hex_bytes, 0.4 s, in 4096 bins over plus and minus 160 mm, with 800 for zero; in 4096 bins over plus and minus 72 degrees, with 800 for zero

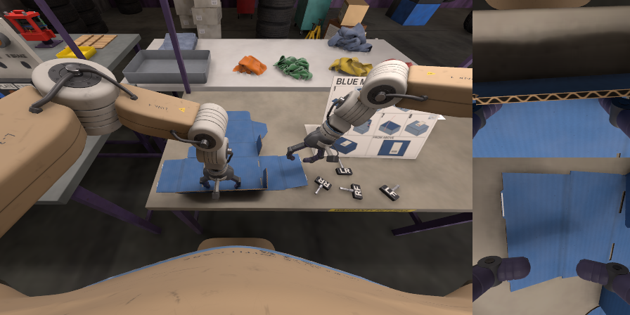R 223 474 316, -29 96 -1, -96 -29 -3, 36, tips 0 -25 129, 0 28 130. L -53 531 245, 1 100 7, -100 1 -1, 87, tips 0 51 146, 0 -53 146. Base. Head 0 55. Camera 549, 0 82 57, 100 0 0

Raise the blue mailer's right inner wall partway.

7FF6609A46C58027FEAEE8008008008008008008007F48008008008006C8800800800800800800800800800800800
